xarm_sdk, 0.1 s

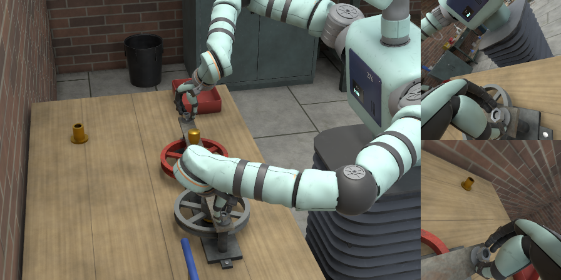R 514 -222 117, 0 0 -100, 56 -83 0, 27, tips 12 19 105, 18 59 105, 3 59 105. L 514 223 117, 0 0 -100, 61 80 -1, 27, tips 13 -19 104, 18 -59 105, 3 -59 105. Base. Camera 761 1247 970, -18 -83 -53, -98 21 0
right.set_servo_cartesian([513.6, -221.8, 116.5, -179.9, 0.0, 34.2])
right.set_gripper_position(287)
right.move_thumb(12.4, 19.4, 104.7)
right.move_index(17.6, 59.1, 105.3)
right.move_middle(3.4, 59.4, 105.0)
left.set_servo_cartesian([513.8, 223.3, 117.4, -179.7, 0.0, 142.7])
left.set_gripper_position(289)
left.move_thumb(12.8, -18.9, 104.1)
left.move_index(17.5, -58.7, 105.2)
left.move_middle(3.1, -59.0, 105.4)
base.move(0.0, 0.0, 0.0)

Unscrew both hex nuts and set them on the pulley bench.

right.set_servo_cartesian([513.8, -221.5, 116.6, -179.9, 0.0, 34.9])
right.set_gripper_position(204)
right.move_thumb(12.4, 24.9, 104.7)
right.move_index(17.6, 54.6, 105.3)
right.move_middle(3.4, 55.4, 105.0)
left.set_servo_cartesian([514.1, 223.2, 116.8, -180.1, -0.2, 143.4])
left.set_gripper_position(220)
left.move_thumb(12.8, -22.4, 104.1)
left.move_index(17.5, -54.2, 105.2)
left.move_middle(3.1, -54.5, 105.4)
base.move(0.1, 0.1, 0.0)
